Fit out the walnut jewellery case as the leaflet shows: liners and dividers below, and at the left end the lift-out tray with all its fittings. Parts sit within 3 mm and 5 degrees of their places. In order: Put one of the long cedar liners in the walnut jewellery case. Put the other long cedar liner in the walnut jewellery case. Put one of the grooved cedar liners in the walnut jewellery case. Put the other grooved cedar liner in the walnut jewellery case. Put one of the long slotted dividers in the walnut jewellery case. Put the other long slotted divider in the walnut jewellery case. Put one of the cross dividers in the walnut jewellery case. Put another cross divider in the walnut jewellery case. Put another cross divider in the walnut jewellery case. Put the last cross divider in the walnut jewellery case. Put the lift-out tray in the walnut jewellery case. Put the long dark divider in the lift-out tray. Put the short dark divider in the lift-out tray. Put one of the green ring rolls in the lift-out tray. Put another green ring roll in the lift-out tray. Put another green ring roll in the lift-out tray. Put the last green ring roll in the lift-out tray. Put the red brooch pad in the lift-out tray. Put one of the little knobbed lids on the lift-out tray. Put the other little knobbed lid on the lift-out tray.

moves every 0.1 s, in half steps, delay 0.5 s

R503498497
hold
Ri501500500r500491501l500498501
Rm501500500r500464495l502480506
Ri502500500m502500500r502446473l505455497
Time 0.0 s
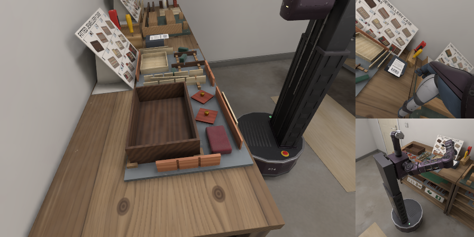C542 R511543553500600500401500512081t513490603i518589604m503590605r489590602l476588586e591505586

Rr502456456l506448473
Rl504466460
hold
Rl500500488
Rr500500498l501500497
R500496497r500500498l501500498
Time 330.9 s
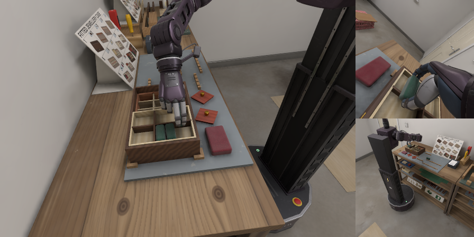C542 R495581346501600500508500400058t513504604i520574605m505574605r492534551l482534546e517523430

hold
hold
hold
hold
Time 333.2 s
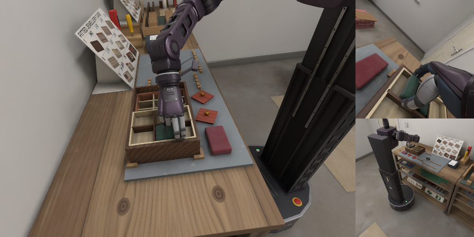C542 R494588342500600500509500400058t514504604i520574605m505574605r492534551l482534546e519527421

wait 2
Rm500502500r500500501l500500501
Rt499500500m500501500r500500502l500499502
Rr500499503
Rt499501500l500499502
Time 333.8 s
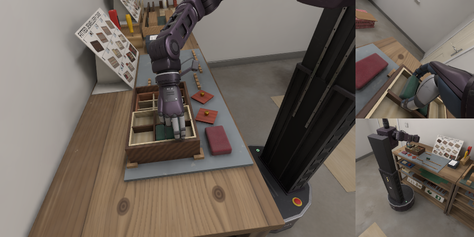C542 R494588342500600500509500400062t513501604i520576606m505575605r492534551l482534546e519527421

Rr500500502
Rl500500501
Rr500500501l500500501
Rr500500501l500500501
hold
R503496503t500496500i500504500m500504500
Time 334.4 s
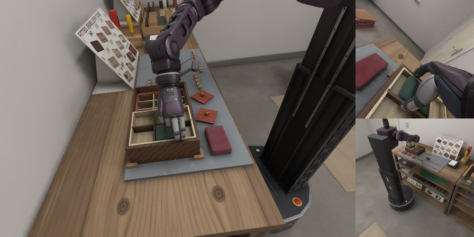C542 R494588342500600500509500400066t512500604i520578606m505578605r492534555l482533549e519527421

R502480517
R500464538
R500470576
R500488612e493488607
R498500636e505490623
R496500643e515490625
R498502644e527492620
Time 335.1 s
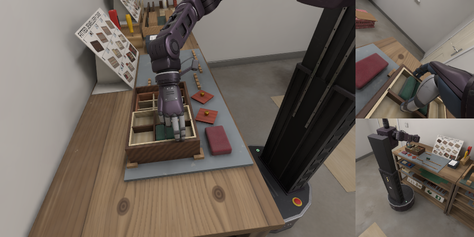C542 R494587343500600500509500400072t512497604i520582606m505581605r492534555l482533550e519527423

R498502641e533490612
R498500641e540486605
R498502641501498499500e545488595
R498500641e546482588
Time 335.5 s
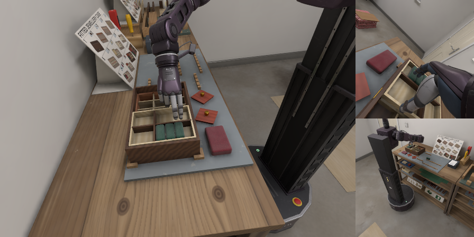C542 R493584362499600500509500400074t512496604i520582606m505582605r492534555l482533550e518524442

R498502644
R496500643
R498502641
R496502643
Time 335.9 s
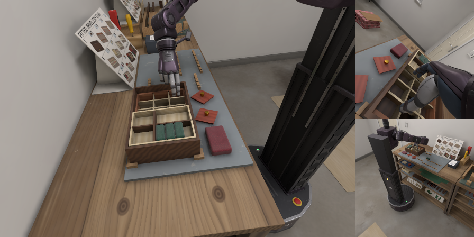C542 R492584390500600500509500400074t512496604i520582606m505582605r492534555l482533550e524522465

R495504638
R496522619
R498544598e511506506
R499560555
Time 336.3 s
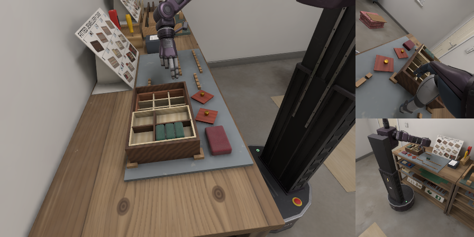C542 R491584418500600500510500400074t512496604i520582606m505582605r492534555l482533550e533519481

R501562521
R501544499
R502520496
hold
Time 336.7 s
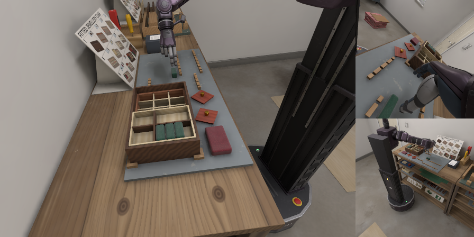C542 R489587447500600499510499400074t512496604i520582606m505582605r492534555l482533550e541517490

hold
R501498499
hold
hold
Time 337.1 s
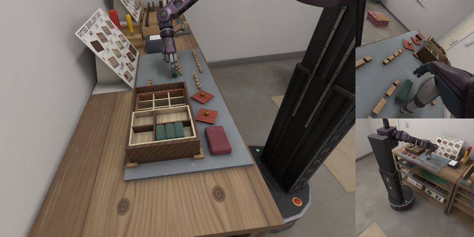C542 R489597452500600500510500400074t512496604i520582606m505582605r492534555l482533550e540521487

hold
hold
R500498497
hold
R500498497500498500500
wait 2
R503514497
R503528497
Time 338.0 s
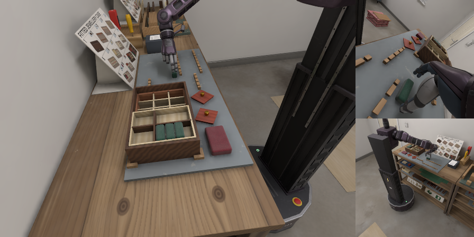C542 R489597452500600500510500400074t512496604i520582606m505582605r492534555l482533550e540521487

R503534497
R501528499
R503516497
hold
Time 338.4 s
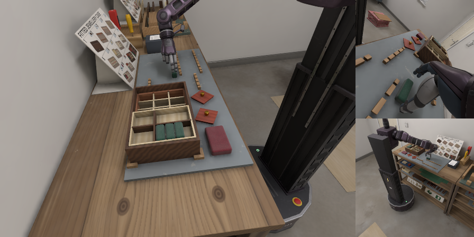C542 R489597452500600500511500401074t512496604i520582606m505582605r492534555l482533550e540521486

hold
R503500500
hold
hold
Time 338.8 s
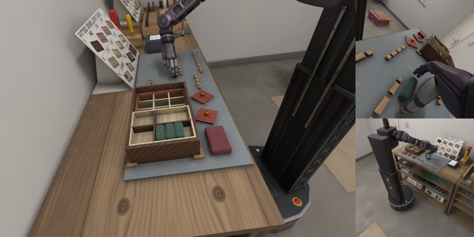C542 R489603452500600500511500401074t512496604i520582606m505582605r492534555l482533550e539525484

Rt500506500i500496500m500495500
hold
Rt500506500i500496500m500495500
Rt500505500i500496500m500495500
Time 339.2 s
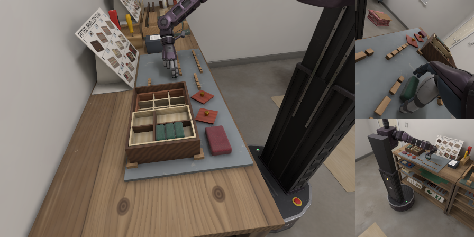C542 R489604452500600500511500401074t512496604i520582606m505582605r492534555l482533550e539525484

Rt500506500i500496500m500495500
Ri500496500m500495500
Rt500501500i500496500m500501500
Rt500504500i500499500m500498500
Rt500507500r500500498l500500498
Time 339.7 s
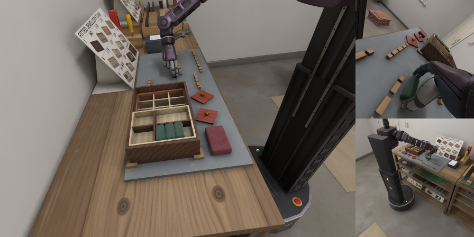C542 R489604452500600500511500401064t513502604i520578606m505578605r492534555l482533550e539525483

Ri500499500m500496500l501500498
R500482497i500498500r500500497
R500454497l501500498
R502422496r500500498
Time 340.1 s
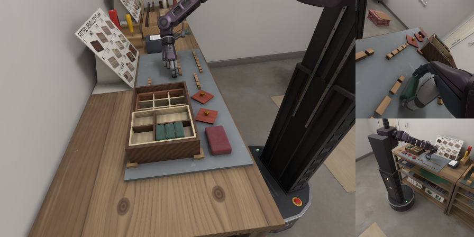C542 R489604452500600500511500401059t513504604i520575605m505575605r492534555l482533550e539525483

R503398492
R507402463
R510428423e495466510
R511460386r500501499l500501499
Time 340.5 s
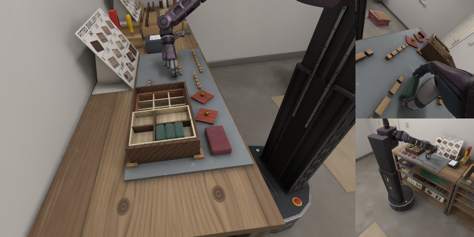C542 R489602452500600500511500401058t513505604i520575605m505575605r492534553l482533548e539525484

R512484369
R513496365
R516500365
R516498365e458518446
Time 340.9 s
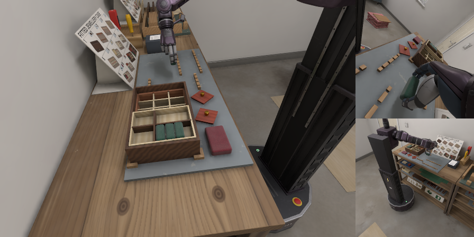C542 R490584448500600500511500401058t513505604i520575605m505575605r492534552l483533546e542516490

R516498365e453514437
R515498366e453514429
R515500366e455516422
R515500366499502501500
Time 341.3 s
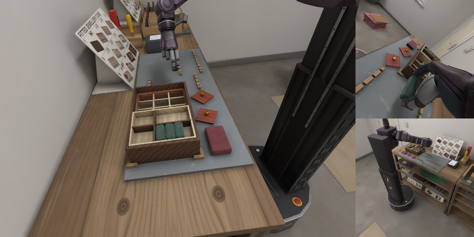C542 R492581423500600500511500401058t513505604i520575605m505575605r492534551l482534546e537516486

R515500366
R516498365
R515498366
R515498366
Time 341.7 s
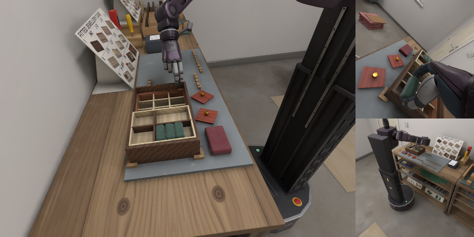C542 R495581397500600500511500401058t513505604i520575605m505575605r492534551l482534546e528519474

R515498375e484504389
R514498389e491498399
R512498407
R509498437
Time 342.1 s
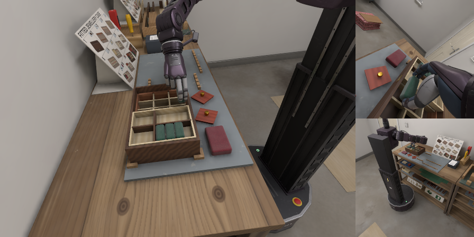C542 R497582372500600500510500400058t513505604i520575605m505575605r492534551l482534546e520523456

R507498466
hold
hold
hold
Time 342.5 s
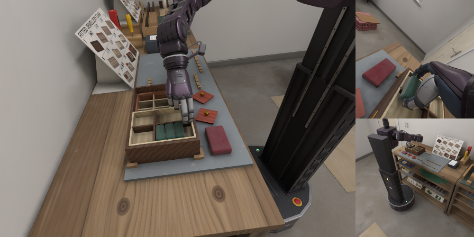C542 R500581348500600500510500400058t513505604i520575605m505575605r492534551l482534546e517524434

R503500500
hold
hold
hold
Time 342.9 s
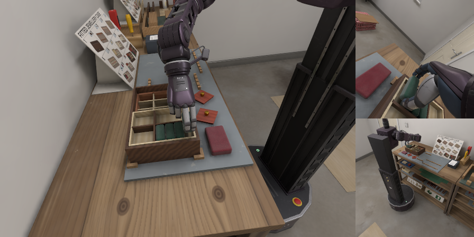C542 R501581342500600500510500400058t513505604i520575605m505575605r492534551l482534546e517524426

hold
hold
R503500500
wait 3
R503514500
R503528500501500499500
R504534499
R504530499
R503520500
hold
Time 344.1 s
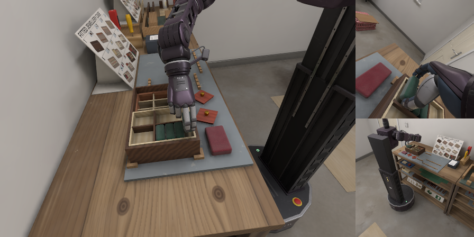C542 R501582343500600500510500400058t513505604i520575605m505575605r492534551l482534546e518525427

hold
Rt501505500m500497499
Rt500502500i500499500m500499500
Rt500499500i500501500m500501500
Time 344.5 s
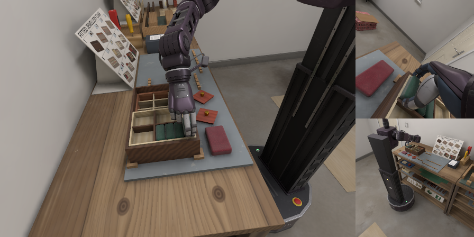C542 R501587343501600500510500400058t512505604i520575605m505575605r492534551l482534546e519527425

Rt500497500i500503500m500503500
Rt500496500i500504500m500504500
Rt500497500
Ri500501500
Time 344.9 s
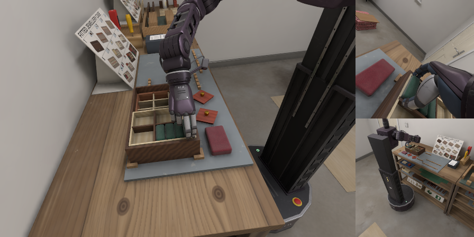C542 R501588343501600500510500400058t512505604i520575605m505575605r492534551l482534546e519528425

Rt500498500i500499500r500500501l500500501
Rt500499500m500499500r500500502l500499502
Rr500499504l500499503
Rr500499502l500499503
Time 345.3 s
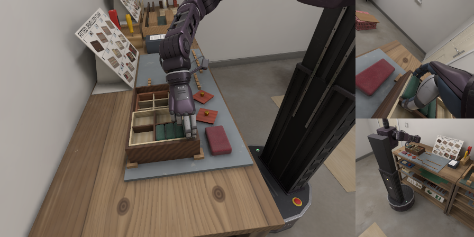C542 R501588343501600500510500400063t512502604i520578605m505577605r492534551l482534546e519528425

Rr500500502
hold
Rr500500501l500500501
hold
hold
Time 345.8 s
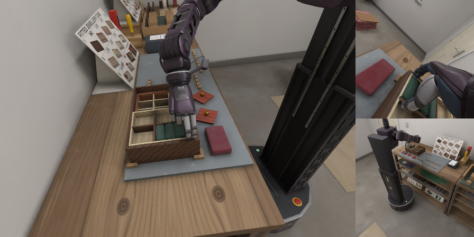C542 R501588343501600500510500400066t512500604i520578605m505578605r492534554l482533548e519528425

R507480499500508500500t500497500i500504500m500504500
R513466499500520500500
R523470501501542501500
R534488501501562501500
R541500500500576500500
R544502500499582499500
R540502499500584500500
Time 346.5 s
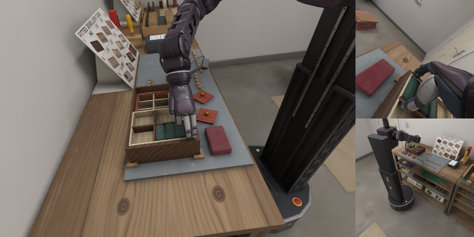C542 R501588343501600500508500400067t512499604i520579605m505579605r492534555l482533550e519528426

R540502499499584501500
R538502500499582501500e528542463
R541502497500578500500e496486446
R540502496500570500500e455400413
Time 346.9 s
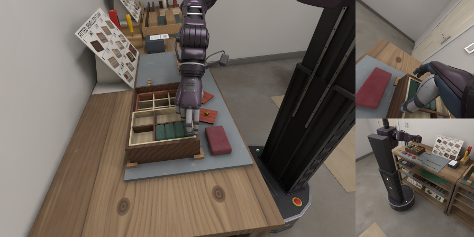C542 R506584343500600501473501404073t512497604i520582605m505582605r492534555l482533550e519528431

R533502497501564501500e448344388
R521508505503560500500e472348382
R518526508503558500500e505402391
R518548505503550500500e526466413
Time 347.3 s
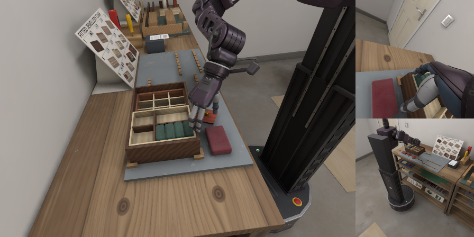C542 R514584344501600500426500432073t512497604i520582605m505582605r492534555l482533550e525538428

R514560503503532500500e529520449
R508560500e522550488
R501540501
hold
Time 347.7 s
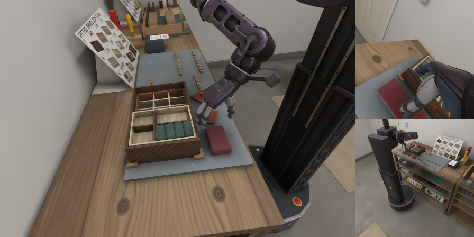C542 R521585343500600499405500470073t512497604i520582605m505582605r492534555l482533550e518516409

R500502500
hold
hold
hold
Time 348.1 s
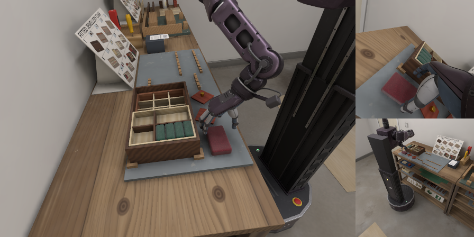C542 R523596344500600500400500493073t512497604i520582605m505582605r492534555l482533550e523516398

hold
R501514499e504518507
R501526499e510534507
R501534499e512540510
R501528499e511532506
R501518499
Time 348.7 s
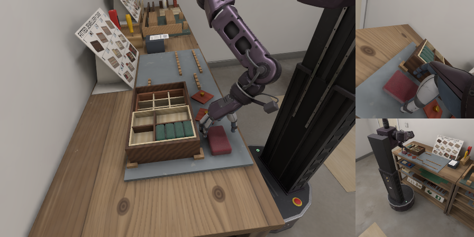C542 R523598344500600500400500493073t512497604i520582605m505582605r492534555l482533550e523518398

hold
hold
hold
Rt500506500i500495500m500495500
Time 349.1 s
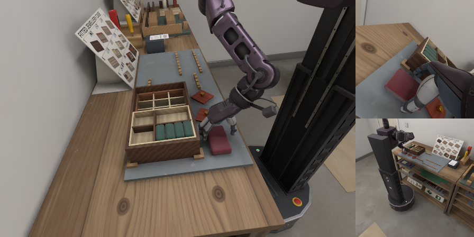C542 R523602344500600501400500493073t512497604i520582605m505582605r492534555l482533550e525523400

hold
Rt500506500i500495500m500495500
Rt500506500i500495500m500495500
Rt500506500i500495500m500495500
Rt500506500i500495500m500495500
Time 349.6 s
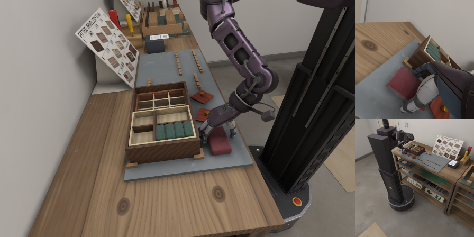C542 R523604344500600500400500493073t512497604i520582605m505582605r492534555l482533550e526526400

Rt500503500i500499500m500499500
Rt500507500i500497500m500498500r500500499l500500499
R503484500r500500498l501500498
R501458499t501508500m500497500r500500497e485452490
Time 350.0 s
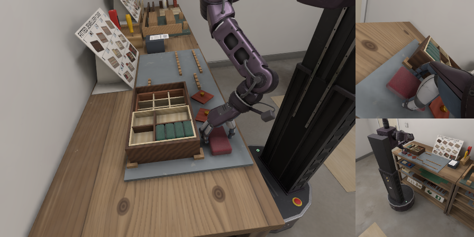C542 R523604344500600500400500493059t512504604i520575605m505576605r492534555l482533550e526526400

R500426500m500496500l501500498e475414482
R500398500e474384478
R493396504500488500500i499496500r499500498l500500498
R480412511500466500500e466426543
R464442517501448499500e462454574
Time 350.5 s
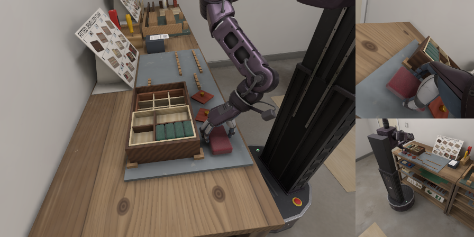C542 R523603344500600500400500493057t512505604i520574605m505575605r492534554l482533549e525525400

R455472522500438500500e467470579
R452492522500436500500t500507500r500501499l500501499e475472573
R453498519500434500500e481470567
R454500518500434500500e485468560
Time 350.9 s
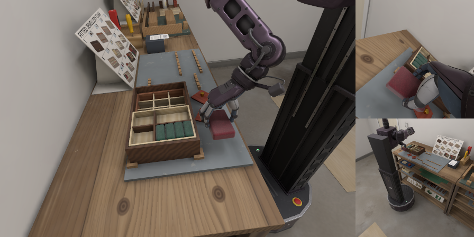C542 R522585344500600500401500488056t513505604i520574605m505575605r492533551l482533547e521507398

R454498521500434500500e488468555
R454500521500434500500e494464538
R455498520500434500500e498462521
R463498516500444500500e501462501
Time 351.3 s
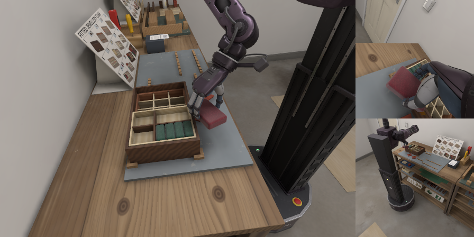C542 R513580348500600500414500450056t513505604i520574605m505575605r491534550l482533546e514499412

R474496510499460499500
R486500505499476499500
R490498504500482500500
R490498504500482500500
